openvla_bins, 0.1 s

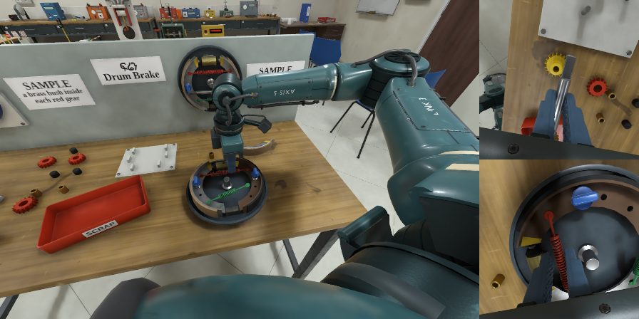R -24 16 513, 0 73 68, 20 67 -72, 17. L -590 84 325, 0 74 68, -20 -66 72, 10. Base. Head -29 43. Camera 436, 0 -73 -68

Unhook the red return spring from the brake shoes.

128 132 131 128 128 128 39 128 128 128 128 128 128 0 128 128 128 128 128
